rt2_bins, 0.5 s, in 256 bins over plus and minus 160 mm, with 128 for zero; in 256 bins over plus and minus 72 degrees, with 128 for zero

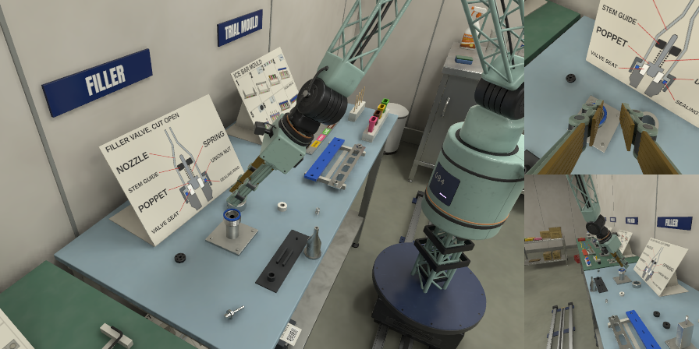R 913 120 135, 53 -18 -83, -33 -94 0, 33. Base. Camera 1046 891 751, -20 -79 -58, -97 22 4

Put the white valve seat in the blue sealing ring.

0 56 101 108 128 129 124 180 128 128 128
